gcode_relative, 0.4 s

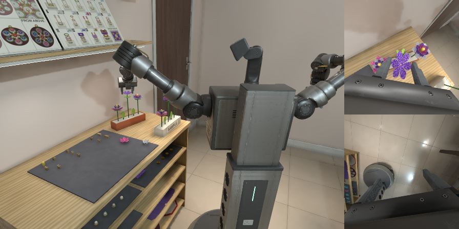R 360 -520 184, 0 0 -100, 0 -100 0, 110. L 429 646 245, 56 17 -81, 29 -96 0, 53. Base. Camera -932 370 654, 92 -1 -38, -1 -100 1

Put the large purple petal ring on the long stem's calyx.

T2 G91 G1 X25.2 Y8.0 Z-2.7 A0.0 B0.0 C0.0 S52.0
